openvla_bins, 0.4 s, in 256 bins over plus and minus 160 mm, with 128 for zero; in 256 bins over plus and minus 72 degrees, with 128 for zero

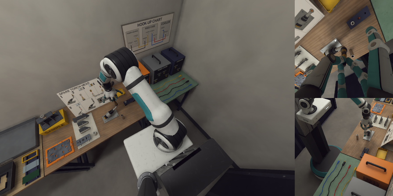R -306 13 917, 2 56 83, 54 69 -48, 2, tips 0 -5 143, 89 -29 146, 8 8 147, -11 0 143, -89 -29 145. Base. Camera 1006, 0 -56 -83

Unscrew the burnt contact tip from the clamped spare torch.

129 129 126 128 133 138 13 128 123 130 128 128 128 135 135 132 121 129 129 128 128 128 128 128 128
